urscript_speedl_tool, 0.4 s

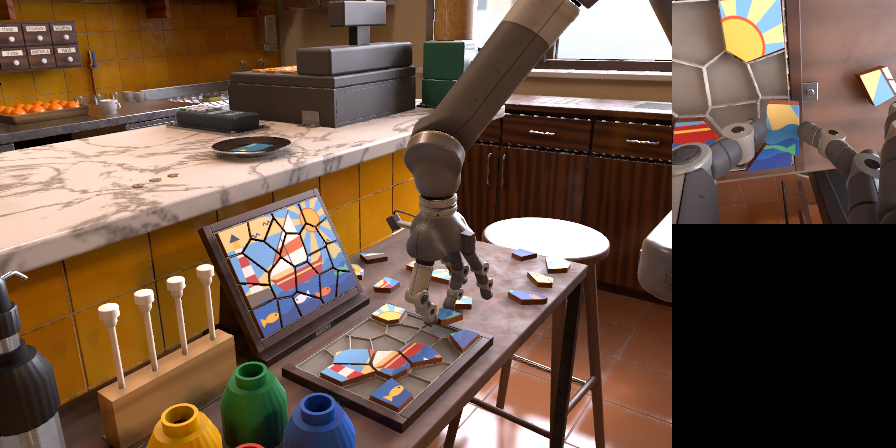R 165 460 885, 6 100 6, 72 -9 69, 29, tips 0 -29 176, 30 106 172, 0 24 178, -30 95 177. Base. Camera 517, -1 33 94, 100 3 0

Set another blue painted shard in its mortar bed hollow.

speedl(in_tool([-0.012, -0.015, 0.003, 0.00, 0.01, -0.07]), a=5)
rq_move(231)
set_thumb([0.000, 0.000, 0.000])
set_index([0.000, 0.000, 0.000])
set_middle([0.000, 0.000, 0.000])
set_ring([0.000, 0.000, 0.000])
set_base([0.000, 0.000, 0.000])
